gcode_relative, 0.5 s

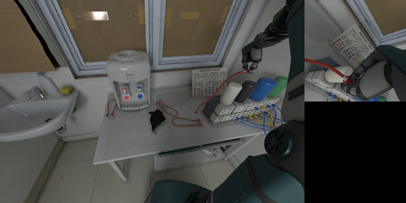R 512 -129 1212, -6 -31 -95, 98 17 -12, 2, tips 16 34 124, 16 58 126, 7 45 62. Base. Camera 22 190 1397, 73 15 -66, 20 -98 0

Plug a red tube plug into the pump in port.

G91 G1 X0.6 Y28.6 Z2.9 A0.7 B-0.9 C2.5 S0.0
